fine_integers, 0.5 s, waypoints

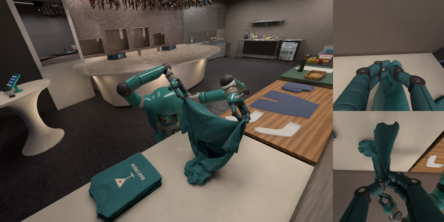R 309 132 379, 44 50 -75, -75 66 0, 0, tips 0 -4 146, 12 5 148, -12 2 146. L 603 379 379, 80 14 -58, 35 -89 27, 0, tips 0 8 146, 12 -3 147, -12 -5 147. Base. Camera 1207 41 788, -88 -4 -48, -1 100 -6
30947,13207,37858,-10116,22332,3845,0,0,-412,14577,1152,467,14754,-1151,152,14596,60325,37868,37941,26363,6937,13963,0,0,804,14580,1151,-348,14712,-1152,-511,14657,0,0,0

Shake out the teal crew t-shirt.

30919,13170,37884,-9989,22352,3823,0,0,2378,12760,1152,-1855,13440,-1152,-1876,13434,60320,37869,37954,26327,6752,13950,17,0,-2029,12770,1151,1971,13371,-1152,1605,13447,-1,12,-2
